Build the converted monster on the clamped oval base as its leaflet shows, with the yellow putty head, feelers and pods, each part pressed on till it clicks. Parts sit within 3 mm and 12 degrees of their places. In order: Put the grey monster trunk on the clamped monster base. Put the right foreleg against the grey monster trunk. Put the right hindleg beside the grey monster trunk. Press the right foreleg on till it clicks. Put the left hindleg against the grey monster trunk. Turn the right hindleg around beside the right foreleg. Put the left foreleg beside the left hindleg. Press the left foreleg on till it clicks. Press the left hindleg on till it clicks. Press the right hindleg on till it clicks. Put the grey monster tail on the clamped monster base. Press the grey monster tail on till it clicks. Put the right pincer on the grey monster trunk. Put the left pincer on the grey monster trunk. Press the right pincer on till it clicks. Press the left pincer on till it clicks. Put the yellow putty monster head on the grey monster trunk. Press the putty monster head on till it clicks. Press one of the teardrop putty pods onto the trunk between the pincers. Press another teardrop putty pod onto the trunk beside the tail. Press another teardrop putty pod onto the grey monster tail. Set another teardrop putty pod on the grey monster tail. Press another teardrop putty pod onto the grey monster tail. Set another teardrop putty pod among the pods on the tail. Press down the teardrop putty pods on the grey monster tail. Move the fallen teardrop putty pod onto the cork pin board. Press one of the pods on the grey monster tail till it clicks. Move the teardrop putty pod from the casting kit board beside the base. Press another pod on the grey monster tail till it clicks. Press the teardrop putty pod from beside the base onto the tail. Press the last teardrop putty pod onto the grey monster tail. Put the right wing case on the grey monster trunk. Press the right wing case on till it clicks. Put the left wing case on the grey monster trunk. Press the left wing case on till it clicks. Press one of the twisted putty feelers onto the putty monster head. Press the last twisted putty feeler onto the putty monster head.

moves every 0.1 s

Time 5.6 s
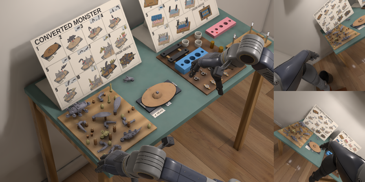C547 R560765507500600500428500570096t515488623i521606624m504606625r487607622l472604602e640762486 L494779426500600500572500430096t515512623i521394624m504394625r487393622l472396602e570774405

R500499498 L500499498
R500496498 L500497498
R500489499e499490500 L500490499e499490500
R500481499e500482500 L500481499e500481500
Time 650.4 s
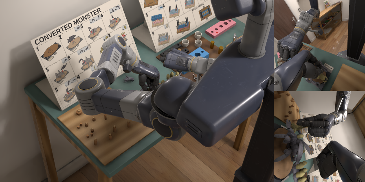C547 R532807572471568567408461500000t521544580i517547624m506544575r490540566l478539560e648786524 L516814540508597476402504483000t517459624i517447626m506456569r490459561l479460555e471752478

L501494498r500500501l500500501
L501491497i501505498
L501488497
L501485498i501504499
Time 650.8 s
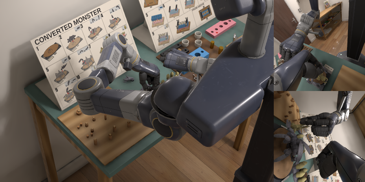C547 R532807572471568567408461500000t521544580i517547624m506544575r490540566l478539560e648786524 L517810540508597476402504483000t517459624i517448626m506456570r490459562l478460556e470750478

L501483498
L498481499500499500500
L495480499500497500500e493488495
L485485497501490501500
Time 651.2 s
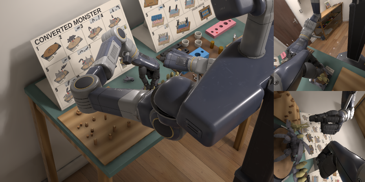C547 R532807572471568567408461500000t521544580i517547624m506544575r490540566l478539560e648786524 L516802540509597476402504481000t517460624i517448626m506456570r490459562l478460556e467747476

L471493496501481501500
L460499496501475501500
L454500496500471501500
L452500496500469501500e486499462
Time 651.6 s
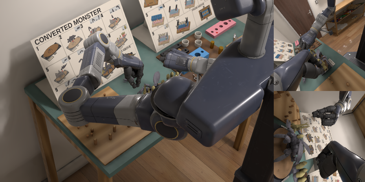C547 R532807572471568567408461500000t521544580i517547624m506544575r490540566l478539560e648786524 L500801539514597481415502448000t517460624i517448626m506456570r490459562l478460556e460747462

L453499496499469500500e489497464
L454504496499470500500e493500468
L456512497499472500500t498498499i500503499e497505473
L466522497499479500500e500509483
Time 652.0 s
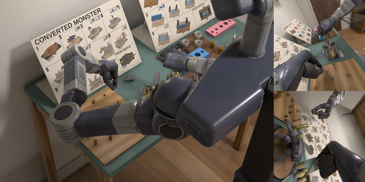C547 R532807572471568567408461500000t521544580i517547624m506544575r490540566l478539560e648786524 L480803538522597488446501416000t517460624i517448626m506456570r490459562l478460556e457747447

L482532498499488500500
L494532499499495500500
L500523500
L501512500
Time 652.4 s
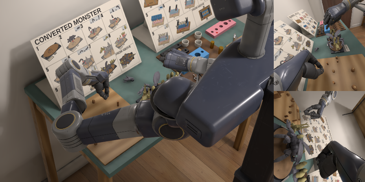C547 R532807572471568567408461500000t521544580i517547624m506544575r490540566l478539560e648786524 L475815537524596489456500410000t516461624i517449625m506456570r490459562l478460556e459754446

L501504499
hold
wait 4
L501499500
hold
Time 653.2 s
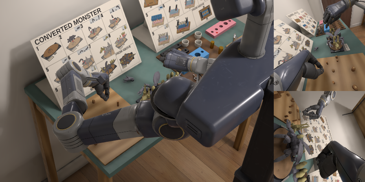C547 R532807572471568567408461500000t521544580i517547624m506544575r490540566l478539560e648786524 L475817537523597489456500410000t516461624i517449625m506456570r490459562l478460556e459754446

Lt499497499
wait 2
R501491499e501496511 L501496499t499498499i501501500
R504483500499500499500e505490523 L501493499t498505500i499493501m500500502r500500501l501500501
R515482505493499496500e513477535 L501491500t498517500i498480501m500500503r500500502l501501502
